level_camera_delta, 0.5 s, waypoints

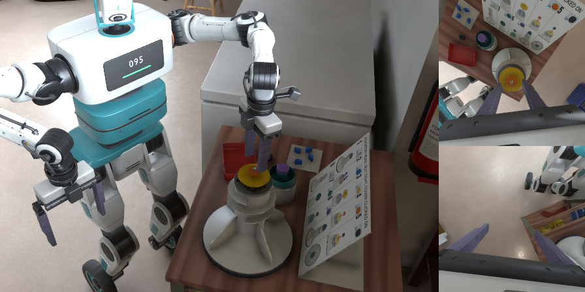R -333 902 729, 0 100 0, 72 0 70, 128. L 114 815 883, 0 100 0, 44 0 -90, 56. Base. Camera 1881, 1 66 75, 100 -2 0

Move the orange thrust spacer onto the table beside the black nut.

L500534501 B500500500
